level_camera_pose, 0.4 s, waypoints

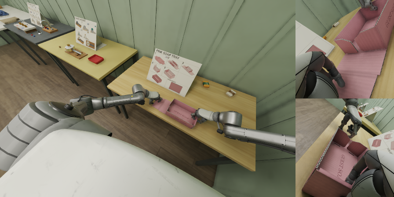R 353 690 305, -10 99 10, -74 -14 66, 3, tips 17 35 122, 20 58 122, 7 49 65, -11 46 61. L 72 715 471, 16 99 5, -96 17 -23, 23, tips 15 -21 123, 17 -75 123, 7 -47 80, -11 -43 72. Base. Camera 1523, 0 81 58, 100 0 0
R588673326490599510426486566003t500500500i500500500m500500500r500500500 L518679368516599505404517477023t500500500i500500500m500500500r500500500 B500500500

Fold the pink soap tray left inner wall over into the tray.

R588676325489599509427486567000t501507499i500499499m500500504 L519675367517598504404517476008t502490499i500501500m499500500r500501500
